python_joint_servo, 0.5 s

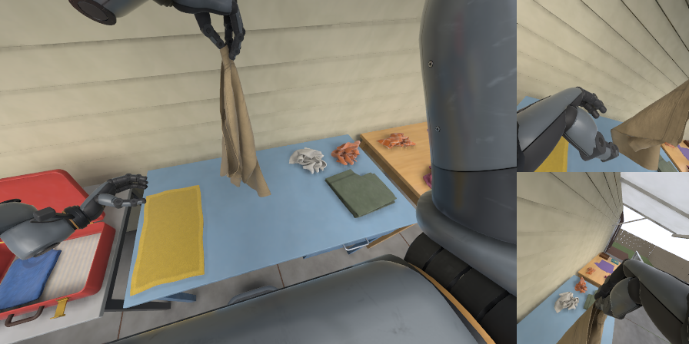R joints 144 26 -120 80 112 -107 144, 591 -66 1556, 27 -24 -93, 5 -96 26, 0, tips 16 40 123, 24 49 124, 6 52 124, -13 48 121. L joints 85 96 -126 102 -135 -40 -65, 489 261 1234, 8 -94 -34, -100 -8 1, 61, tips 17 -8 124, 27 -85 125, 6 -86 124, -16 -85 121. Torso joints 937. Base. Head -14 52. Camera 124 -18 1685, 60 -15 -78, -25 -97 0
right.servo_j([2.512, 0.459, -2.089, 1.401, 1.956, -1.864, 2.506])
right.gripper.move(0.000)
right.move_thumb(0.016, 0.040, 0.123)
right.move_index(0.024, 0.049, 0.124)
right.move_middle(0.006, 0.052, 0.124)
right.move_ring(-0.013, 0.048, 0.121)
left.servo_j([1.492, 1.683, -2.197, 1.788, -2.353, -0.707, -1.133])
left.gripper.move(0.061)
left.move_thumb(0.017, -0.008, 0.124)
left.move_index(0.027, -0.085, 0.125)
left.move_middle(0.006, -0.086, 0.124)
left.move_ring(-0.016, -0.085, 0.121)
torso.move(0.937)
base.move(0.000, 0.000, 0.000)
head.move(-0.250, 0.901)

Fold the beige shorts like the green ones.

right.servo_j([2.513, 0.460, -2.088, 1.401, 1.957, -1.865, 2.506])
right.move_thumb(0.021, 0.067, 0.110)
right.move_index(0.022, 0.033, 0.117)
right.move_middle(0.006, 0.044, 0.121)
left.servo_j([1.492, 1.684, -2.197, 1.789, -2.353, -0.706, -1.134])
left.move_index(0.027, -0.085, 0.124)
left.move_middle(0.006, -0.085, 0.124)
